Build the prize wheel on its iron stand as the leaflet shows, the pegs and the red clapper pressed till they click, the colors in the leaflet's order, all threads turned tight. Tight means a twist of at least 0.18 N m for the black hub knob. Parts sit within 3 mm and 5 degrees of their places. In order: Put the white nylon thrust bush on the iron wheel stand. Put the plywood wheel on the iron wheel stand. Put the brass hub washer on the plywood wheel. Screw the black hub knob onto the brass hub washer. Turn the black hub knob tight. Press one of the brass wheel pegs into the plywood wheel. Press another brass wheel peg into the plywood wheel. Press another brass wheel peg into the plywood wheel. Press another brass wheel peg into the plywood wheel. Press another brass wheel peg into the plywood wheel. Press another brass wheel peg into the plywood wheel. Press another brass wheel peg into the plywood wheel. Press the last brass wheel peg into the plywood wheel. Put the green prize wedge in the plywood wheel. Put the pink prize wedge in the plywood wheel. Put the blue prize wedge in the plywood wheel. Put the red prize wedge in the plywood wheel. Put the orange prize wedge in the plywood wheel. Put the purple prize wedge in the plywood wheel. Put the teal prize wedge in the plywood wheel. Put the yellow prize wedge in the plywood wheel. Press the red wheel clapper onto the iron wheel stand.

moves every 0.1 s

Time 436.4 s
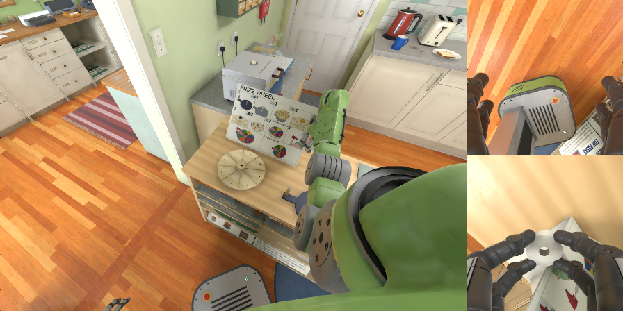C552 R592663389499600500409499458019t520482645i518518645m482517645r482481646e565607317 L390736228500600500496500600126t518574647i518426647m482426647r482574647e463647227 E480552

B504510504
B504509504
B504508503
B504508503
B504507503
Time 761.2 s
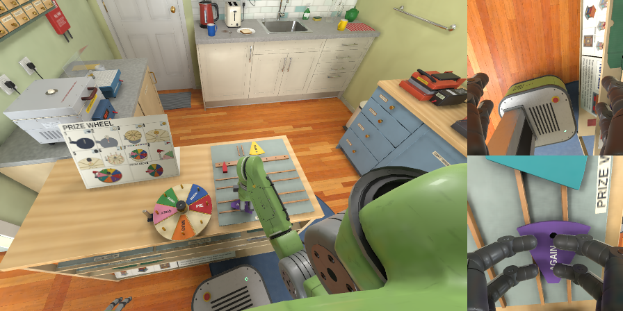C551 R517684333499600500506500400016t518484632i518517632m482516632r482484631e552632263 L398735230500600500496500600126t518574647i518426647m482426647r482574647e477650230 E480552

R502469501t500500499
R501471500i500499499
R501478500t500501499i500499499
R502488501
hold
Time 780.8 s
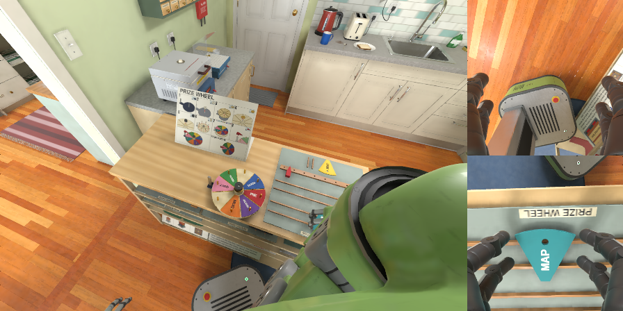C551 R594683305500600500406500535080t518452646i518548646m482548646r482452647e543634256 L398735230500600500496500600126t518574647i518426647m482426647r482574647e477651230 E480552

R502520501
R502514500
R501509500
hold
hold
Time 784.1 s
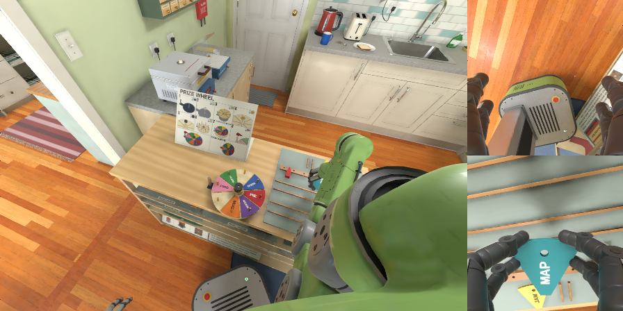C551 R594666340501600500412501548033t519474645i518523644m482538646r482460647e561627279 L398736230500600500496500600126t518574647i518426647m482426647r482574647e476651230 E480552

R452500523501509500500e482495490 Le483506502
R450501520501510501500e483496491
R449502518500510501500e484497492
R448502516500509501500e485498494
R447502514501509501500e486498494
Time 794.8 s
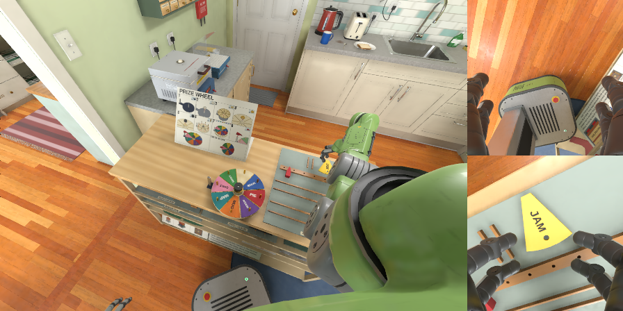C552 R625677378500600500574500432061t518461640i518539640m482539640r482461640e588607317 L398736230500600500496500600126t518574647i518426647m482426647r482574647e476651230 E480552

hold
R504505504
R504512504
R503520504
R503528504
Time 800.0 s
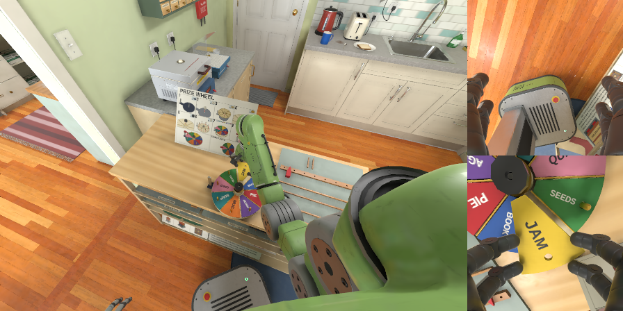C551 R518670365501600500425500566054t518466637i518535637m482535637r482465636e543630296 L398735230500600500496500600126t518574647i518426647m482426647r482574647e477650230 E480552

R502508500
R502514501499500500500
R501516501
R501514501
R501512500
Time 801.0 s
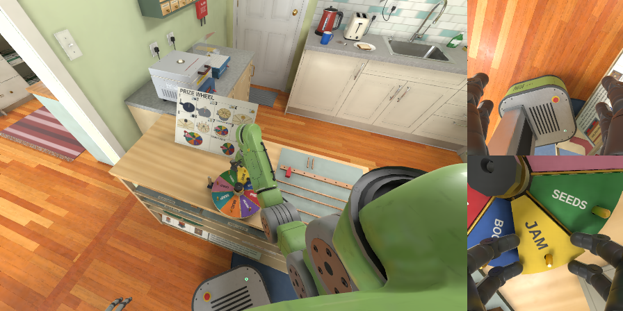C551 R518681365501600499425501566054t518466637i518535637m482535637r482465636e544635295 L398735230500600500496500600126t518574647i518426647m482426647r482574647e477651230 E480552

R502505500500501500500
R503502499500502500500t500506498i500492498m500493498r500508498
Rt500502500i500497500m500498500r500503500
Rt500499501i500500501m500500501r500499501
R502501500t500499502i500501502m500501502r500498502
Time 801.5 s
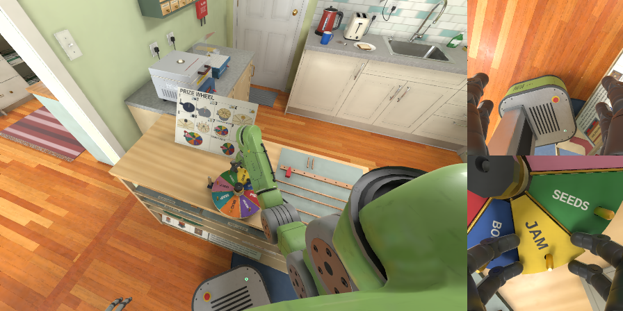C551 R519682365501600499426501567054t518466637i518536638m482535638r482465637e544636294 L398735230500600500496500600126t518574647i518426647m482426647r482574647e477650230 E480552

R502500500i500501502m500501502
R502499500t500499501
R501498500t500499501m500500499
Rt500498500i500500499m500501499
Ri500501499r500499500
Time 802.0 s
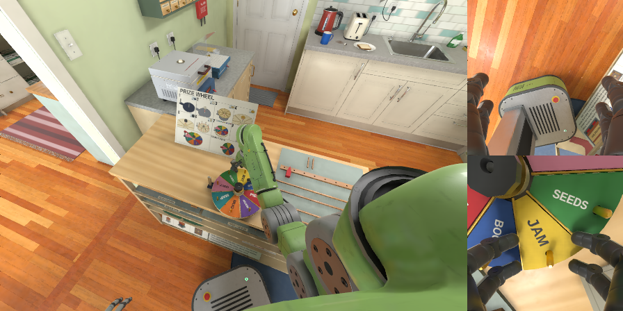C551 R519681365501600499426501567057t518464639i518537640m482536639r482463638e544635295 L398735230500600500496500600126t518574647i518426647m482426647r482574647e477650230 E480552

Rm500502500
hold
R502499501
R502490501
R503481500t500501498i500498496m500498496r500502496
R512478500t500508492i500492492m500492492r500508492
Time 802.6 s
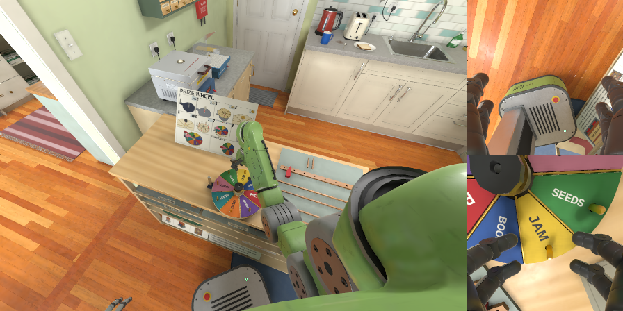C551 R519677365501600500426501567058t518463638i518537638m482537638r482463638e544634295 L398735230500600500496500600126t518574647i518426647m482426647r482574647e477650230 E480552

R522481500500498500500t500512493i500488493m500488493r500512493
R524487501500491500500i500489496m500489496r500511496
R521494501499483500500i500498498m500498498r500502498
R519498500499473500500i500496499m500496499r500504499
R519499501499464500500t500502500
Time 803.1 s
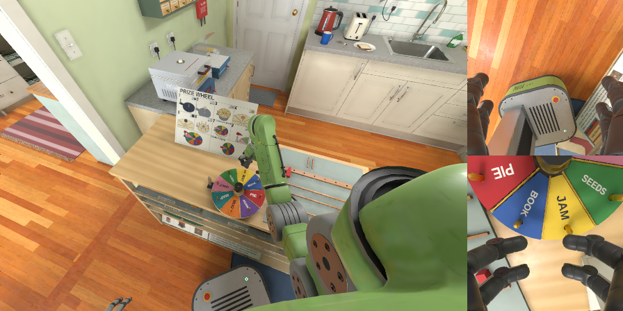C551 R529670365500600500412500548036t518475631i518526631m482526630r482474630e547630294 L398735230500600500496500600126t518574647i518426647m482426647r482574647e477651230 E480552

R520500500500456500500t500492504i500497499
R519500501500452500500t500502499i500499500
R519501500500451500500
R519500501500450500500
R520501501500450500500
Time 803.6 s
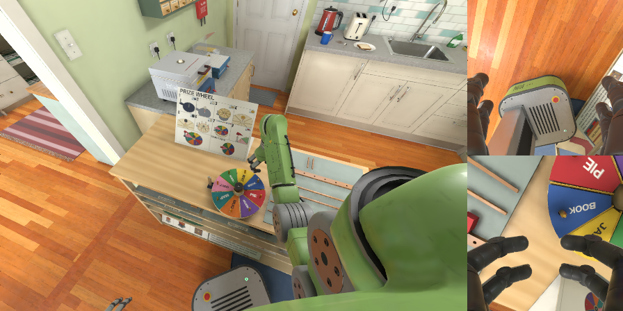C551 R538669365500600500406500466032t518476630i518524630m482523630r482477630e550626293 L398735230500600500496500600126t518574647i518426647m482426647r482574647e477651230 E480552

R520501501500450500500
R519502500500450500500e499486492 Le483503502
R519502500500450500500
R519501500500450500500
R519501501500450500500
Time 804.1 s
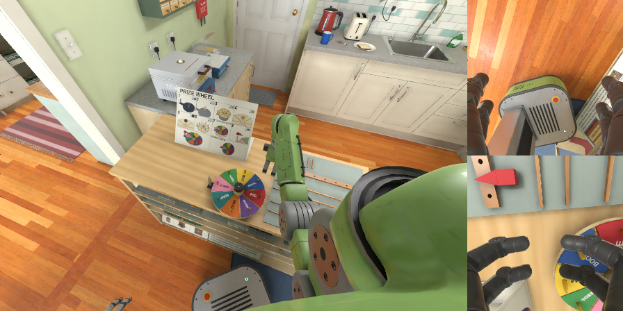C551 R547669365499600500460499408031t518477630i518524630m482523630r482477630e553620291 L398735230500600500496500600126t518574647i518426647m482426647r482574647e477651230 E480552

R520501501500450499500
R519502501500450500500e498494494
R519502501500450500500e498498494
R519502501500451500500e498499494
R520503501500453500500e498498494
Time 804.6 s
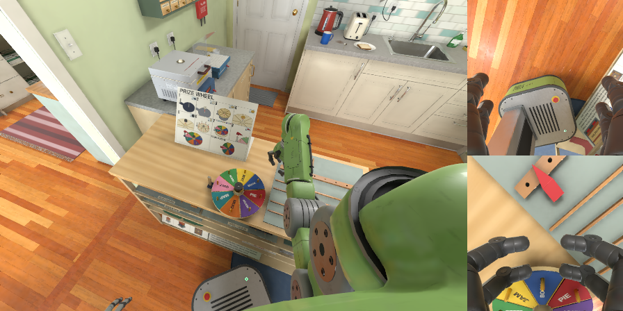C551 R557669366500600499555500416031t518477630i518524630m482523630r482477630e555618292 L398735230500600500496500600126t518574647i518426647m482426647r482574647e477651230 E480552

R520504501500455500500e498498494
R519506501500463500500e498499493
R519507501500472500500
R520511501500483500500
R520515501500492500500
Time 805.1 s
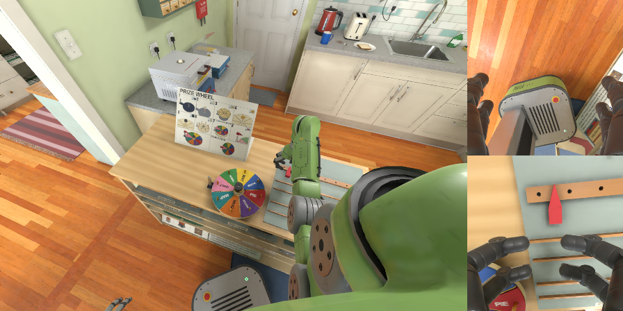C551 R566671366499600499591500460031t518477630i518524630m482523630r482477630e558618293 L398735230500600500496500600126t518574647i518426647m482426647r482574647e477651230 E480552

R516519501500497500500
R510520501
R505514501
R502506501501500499500
hold
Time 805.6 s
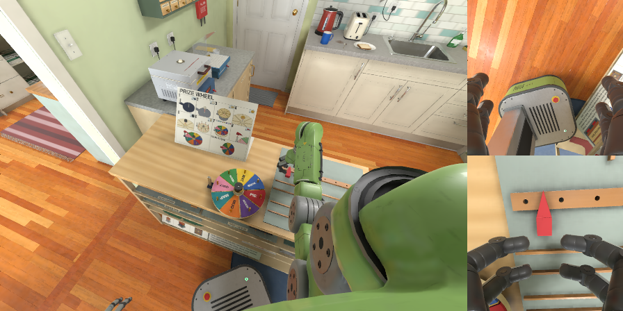C551 R571678366499600499593500464031t518477630i518524630m482523630r482477630e559620293 L398735230500600500496500600126t518574647i518426647m482426647r482574647e477651230 E480552

hold
hold
hold
hold
R501503502
hold
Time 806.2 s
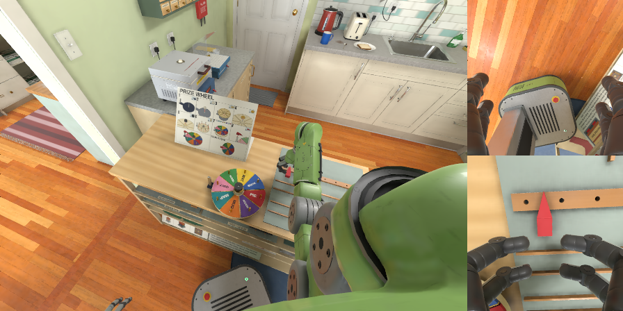C551 R571679366500600500593500464031t518477630i518524630m482523630r482477630e559620293 L398735230500600500496500600126t518574647i518426647m482426647r482574647e477651230 E480552

hold
hold
R502510501
R502518501
R501525500
R501526500
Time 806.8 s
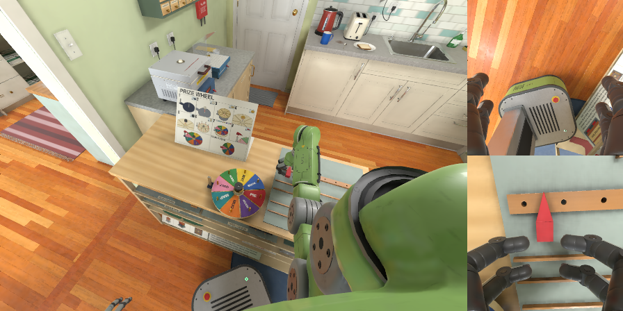C551 R571684366500600499593500464031t518477630i518524630m482523630r482477630e559623293 L398735230500600500496500600126t518574647i518426647m482426647r482574647e477651230 E480552

R501523500
R502517501
R501513501
R501510501
R501507501
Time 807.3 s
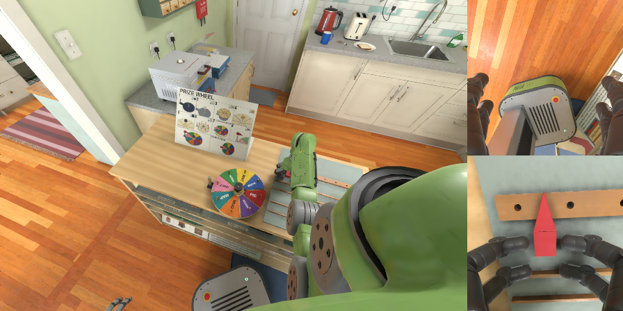C551 R571692366500600499593500464031t518477630i518524630m482523630r482477630e559625293 L398735230500600500496500600126t518574647i518426647m482426647r482574647e477651230 E480552

R502504501
hold
Rt500501500i500497500m500498500r500502500
Rt500507500i500492500m500492500r500508500
Rt500511500i500488500m500489500r500511500
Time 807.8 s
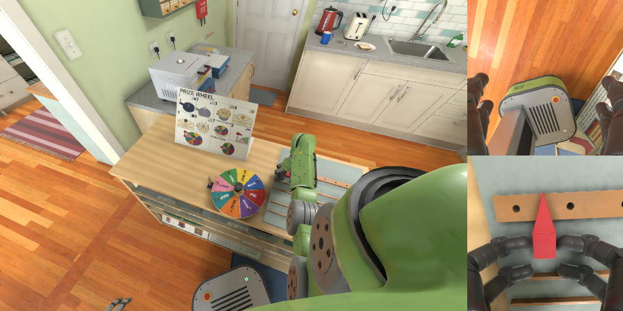C551 R571693366500600500593500464024t518480630i518520631m482520630r482480630e559626293 L398735230500600500496500600126t518574647i518426647m482426647r482574647e477651230 E480552

Rt501500500i500499500m500499500r500501500
Rt500501498i500495497m500495497r500505497
Rt500505496i500489493m500491494r500508494
Rt500511495i500484491m500485492r500515492
Ri500486493
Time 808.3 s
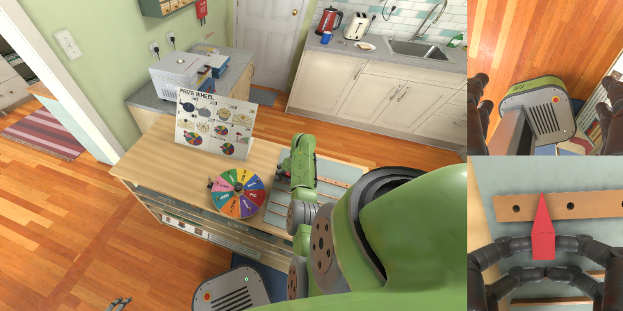C551 R571693366500600500593500464017t518483629i518516629m482507624r482493624e559626293 L398735230500600500496500600126t518574647i518426647m482426647r482574647e477651230 E480552

Rt500511495i500484493m500492497r500508497
Rt500511495
Ri500483492r500506498
Ri500483491
hold
hold
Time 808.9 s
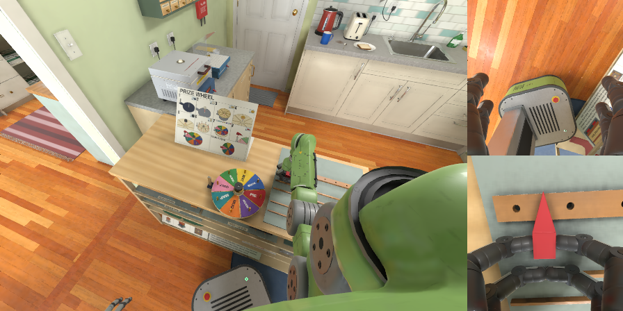C551 R571693366500600500593500464016t519484630i518516630m482506626r482494626e559626293 L398735230500600500496500600126t518574647i518426647m482426647r482574647e477651230 E480552

R501491501
R500479501
R495465500500501500500
R487458499500503501500
R474459498499508501500t500510495i500484492m500495498r500505498
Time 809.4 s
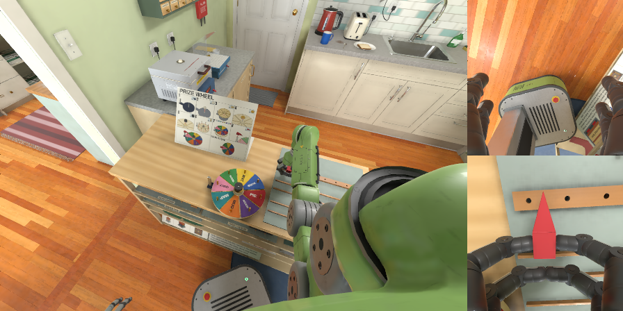C551 R568679365500600501592500462016t519484630i518516630m482507626r482494626e558621292 L398735230500600500496500600126t518574647i518426647m482426647r482574647e477651230 E480552

R462468497499514500500
R452479497499522500500
R447489496499528501500t500509495i500485491
R446496495499530501500i500486493m500496498r500504498
R446500495500531501500t500508496m500497498r500503498
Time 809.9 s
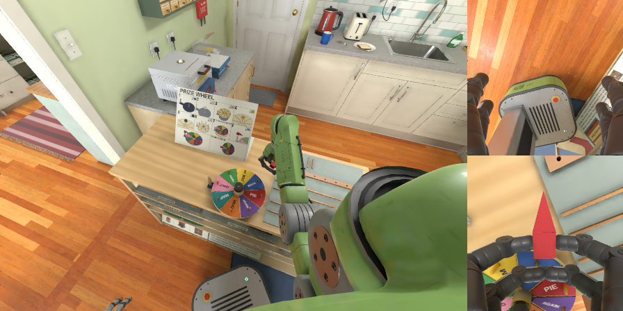C551 R544668363500600500570500429016t519484630i518516631m482506627r482494626e552620290 L398735230500600500496500600126t518574647i518426647m482426647r482574647e477651230 E480552

R446501495500531501500
R445501495500531501500i500487493
R445501495500530501500
R445502495500530501500
R446501495500531501500
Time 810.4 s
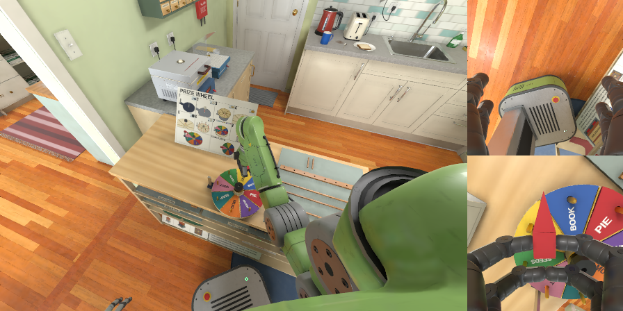C551 R518668361500600500528500404016t519484630i518516631m482506626r482494626e543624291 L398735230500600500496500600126t518574647i518426647m482426647r482574647e477651230 E480552

R446501495500531501500
R446501495500529501500
R446501494500527501500
R448502494500521502500
R451503495500514502500
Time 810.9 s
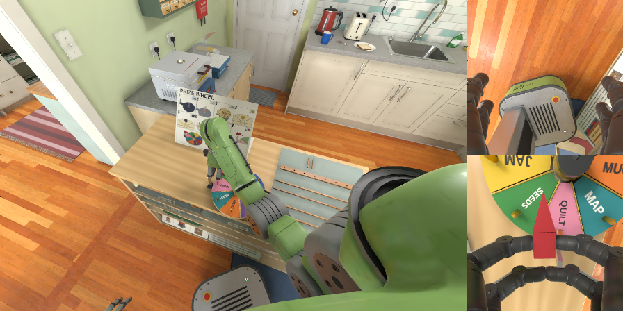C551 R486669358500600500473500404016t519484630i518516631m482506626r482494626e532626297 L398735230500600500496500600126t518574647i518426647m482426647r482574647e477650230 E480552

R463505496500507501500e470493508
R476506498e476493504
R491506499e484495502
R499503500501500501500
hold
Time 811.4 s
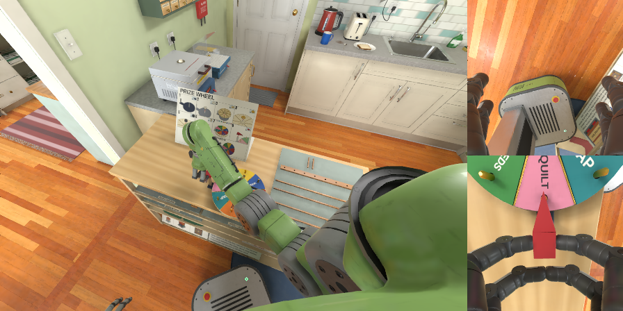C551 R474671357500600500467500406016t519484630i518516631m482506626r482494626e526625299 L399735230500600500496500600126t518574647i518426647m482426647r482574647e478650230 E480552

hold
hold
hold
R502500499
hold
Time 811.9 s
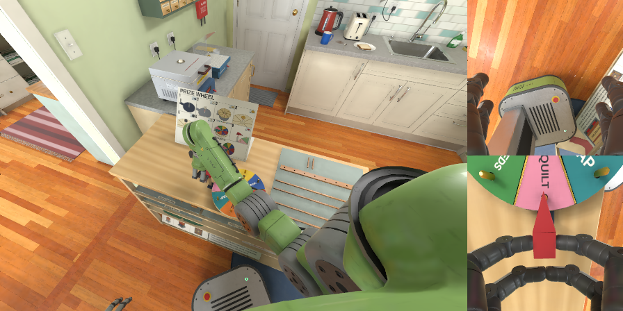C551 R474671357500600501467500406016t519484630i518516631m482506626r482494626e526625299 L398735230500600500496500600126t518574647i518426647m482426647r482574647e478650230 E480552

hold
R502500499
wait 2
R503506499499500499500
R503511499498499497500
R503512499
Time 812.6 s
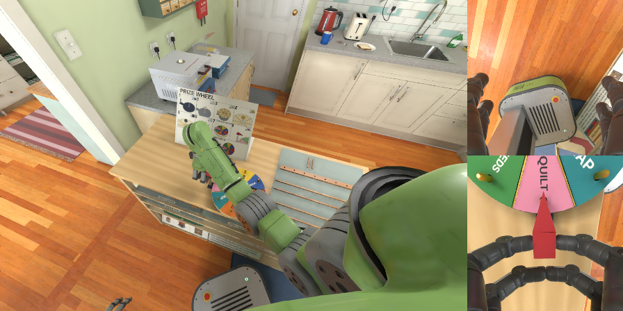C551 R474673357502600499467500405016t519484630i518516631m482506626r482494626e525625299 L398735230500600500496500600126t518574647i518426647m482426647r482574647e477650230 E480552

R502509499
R502508499
R502508500
hold
hold
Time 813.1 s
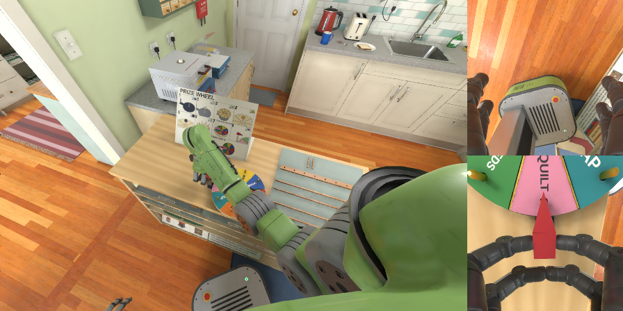C551 R475676357503600499468500405016t519484630i518516631m482506626r482494626e525627299 L398735230500600500496500600126t518574647i518426647m482426647r482574647e478650230 E480552

hold
hold
R503504499
R503506499
R503508499
R503510498i500486493
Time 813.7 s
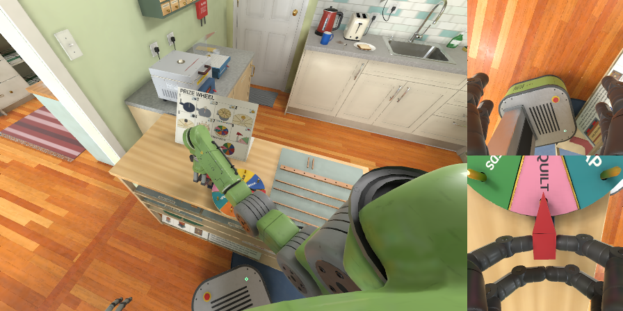C551 R475677357502600499468500405016t519484630i518516630m482506626r482494626e526627299 L398735230500600500496500600126t518574647i518426647m482426647r482574647e478650230 E480552

R503512498t500509496i500484492m500495497r500504497
R503514498t500510496i500482491m500493496r500506496
R504516498t500512495i500481491m500492495r500508495
R504517498t500513495i500480491m500490494r500510494
R504516498t500514494i500479490m500490493r500510493
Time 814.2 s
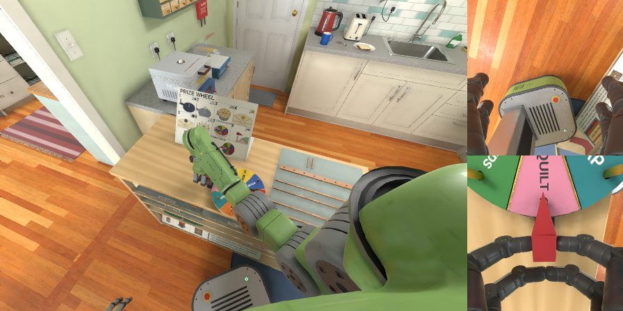C551 R474678357503600500468501405017t519483628i518517628m482506626r482494626e525628300 L398736231500600501496499600126t518574647i518426647m482426647r482574647e477651231 E480552

Ri500478490m500489493r500511493
R504511498i500480492
Rm500488492
R504510498t500514494i500479492r500512492
R504507498
R503503499
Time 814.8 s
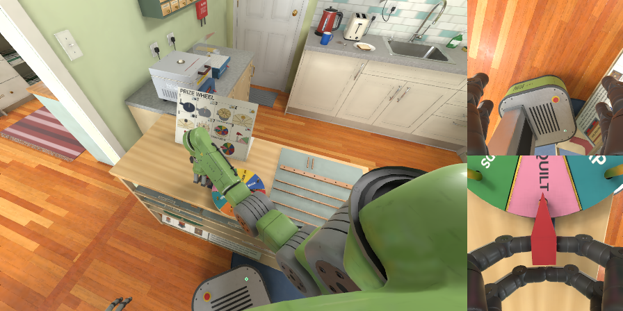C551 R474679357503600499468500405015t519484628i518515627m482506626r482494626e525628299 L398735231500600500496499600126t518574647i518426647m482426647r482574647e477651230 E480552

R503500499
R503497499i500480490m500490493r500510493
Rt499513493i500480490m500491494r500509494
Ri500481490m500492495r500508496
R503499499t499511494i500483491m500494496r500506497
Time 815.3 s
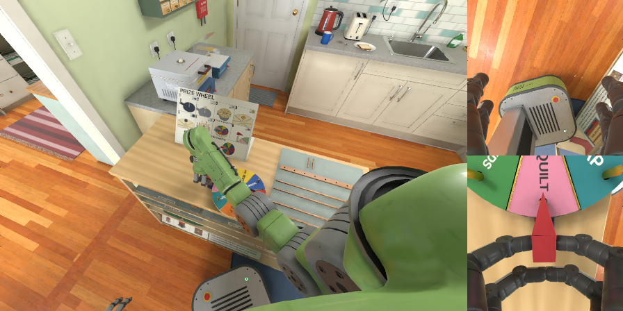C552 R475678356503600499468500405016t518484630i518515629m482506626r482494626e526627298 L399735230500600500496500600126t518574647i518426647m482426647r482574647e478650230 E480552

Rt500510494i500484492m500495497r500504498
Rt500509495i500486493m500497498r500502499
R502499500t500508495i500487493m500498498
R502497500i500488494m500499499r500501500
Rt500508496
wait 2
Rt500504498i500494497m500499500r500501500
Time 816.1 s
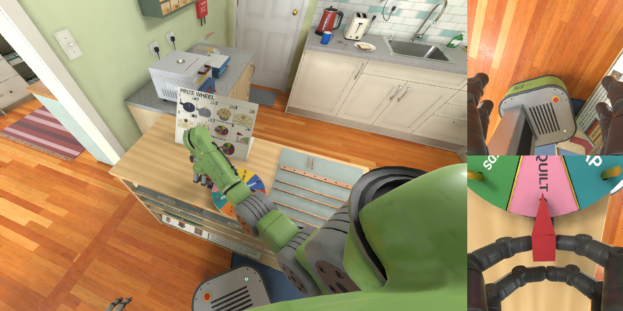C551 R475677356502600499468500405017t518483631i518516630m482507626r482494626e526627298 L399735230500600500496500600126t518574647i518426647m482426647r482574647e478650230 E480552

Rt500500499i500499500m500499500r500501500
Rt500499499i500501500m500501500r500499500
Rt500499499i500501500m500502500r500498500
Rt500498499i500502499m500503499r500497499
Rt500497500i500502499m500503500r500497500
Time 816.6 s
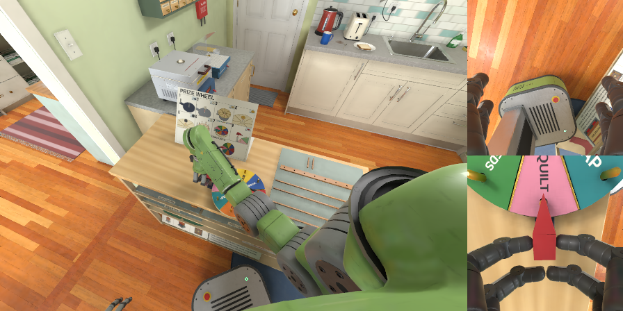C551 R475677356502600499468500405022t518481631i518519631m482509626r482492626e525627299 L398735230500600500496500600126t518574647i518426647m482426647r482574647e477650230 E480552

Rt500494500i500508499m500511502r500488502
Rt500496500i500507500m500512503r500488503
Ri500504500m500511503r500489503
R502501499t501500500i500499500
Ri500498500r500496501
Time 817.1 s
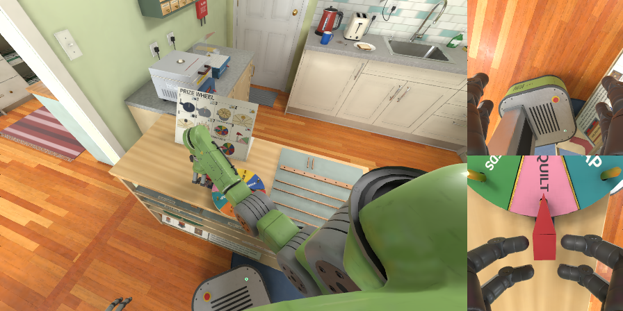C551 R475677356502600499468500405032t518476631i518524630m482522630r482479630e525627299 L398735230500600500496500600126t518574647i518426647m482426647r482574647e477650230 E480552

Rm500502501r500498501
Rt500501500m500501501
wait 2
R502495500500500501500
R502489500501500502500
R502487499501500502500
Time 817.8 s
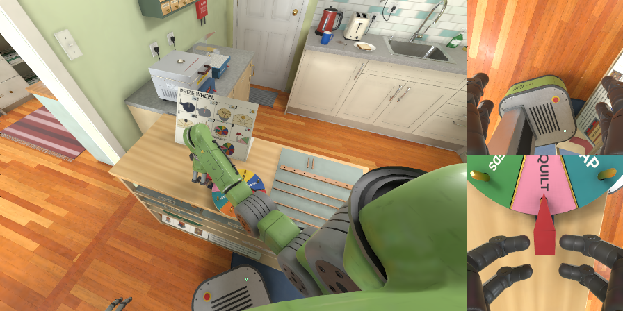C551 R475674356501600500468500405030t519477631i518523630m482523631r482477630e526627298 L398735230500600500496500600126t518574647i518426647m482426647r482574647e478650230 E480552

R502489499501500502500
R502494500
hold
hold
Rt500503500i500497500m500497500r500503500
Rt500505500i500495500m500495500r500505500
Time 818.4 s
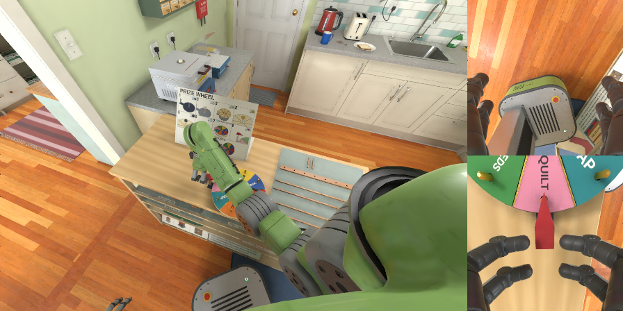C551 R474672356499600500468500405029t519478631i518522630m482523631r482478630e526626298 L398735230500600500496500600126t518574647i518426647m482426647r482574647e477650230 E480552

Rt500505500m500495500
Ri500495500m500495500r500505500
Rt500502500i500495500m500495500r500505500
Rt500502500i500495500m500495500r500505500
Rt500503500i500495500m500495500r500505500
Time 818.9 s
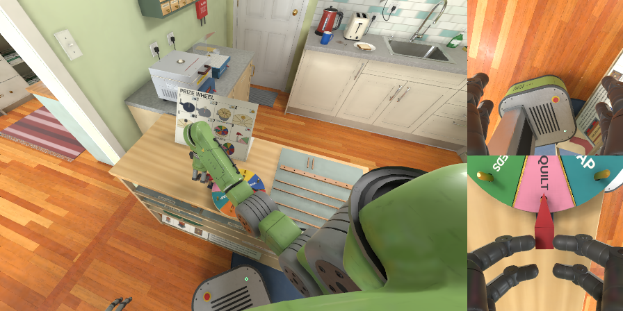C551 R474672356499600500468500405016t519483631i518515630m482515631r482485630e526626298 L398735230500600500496500600126t518574647i518426647m482426647r482574647e477650230 E480552

Rt500504500i500495500m500495500r500505500
Rt500504500i500495500m500495500r500505500
Rt500504500i500495500m500495500r500505500
Rt500504500i500495500m500495500r500505500
Rt500504500i500495500m500495500r500505500
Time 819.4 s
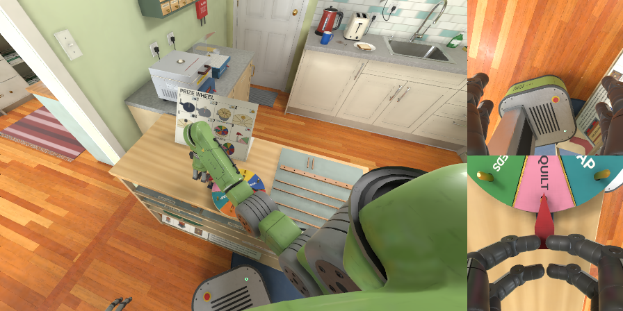C551 R474672356499600500468500405003t519489631i518508631m482508631r482492631e526626298 L398735230500600500496500600126t518574647i518426647m482426647r482574647e477650230 E480552

Rt500505500i500496500m500496500r500504500
Rt500505500
Rt500503499i500499500m500499499r500501499
R502503499t500502498i500495498m500495497r500505497
R502506499m500494497
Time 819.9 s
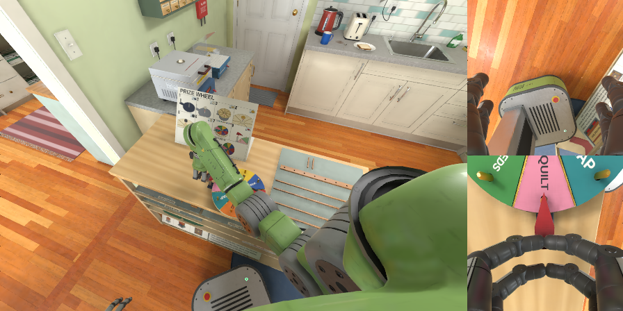C551 R474672356499600500468500405000t519493631i518506631m482507632r482493631e526626298 L398735230500600500496500600126t518574647i518426647m482426647r482574647e477650230 E480552

R502507500t500502498
R501507500r500505498
R502508500t500510494i500485490m500484489r500516490
R502510500t500517488i500476481m500474479r500526479
R502513500t500521484i500471474m500469471r500531472
